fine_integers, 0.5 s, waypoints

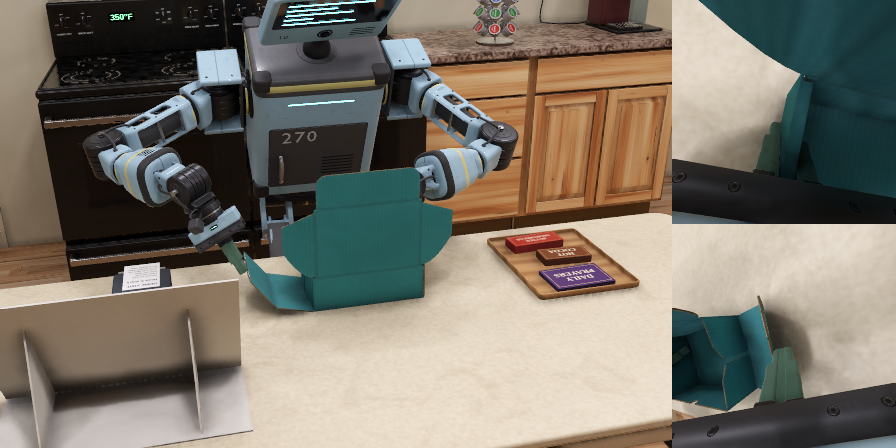R 558 -255 826, 28 44 -85, -1 -89 -46, 0. L 588 126 763, 42 1 -91, 1 -100 0, 10. Base. Camera 2013 -328 1559, -90 17 -40, 20 98 -3
55832,-25477,82578,-26429,989,-3696,0,58759,12626,76289,-30632,-118,-6693,960,0,0,0

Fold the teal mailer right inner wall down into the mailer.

56024,-23434,84644,-24525,1679,-5077,0,58762,12449,75440,-30625,-1,-6894,860,7,-12,-4
